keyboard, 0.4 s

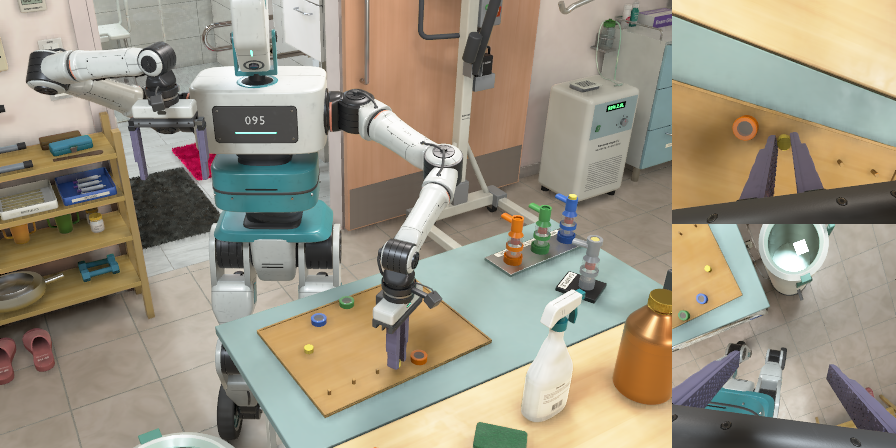R -375 670 1412, 0 100 0, -100 0 4, 128. L 109 992 1150, 0 100 0, -55 0 -83, 20. Base. Camera 1030, -1 50 87, 100 2 0

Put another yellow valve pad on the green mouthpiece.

L> d39 r54 w42 x3
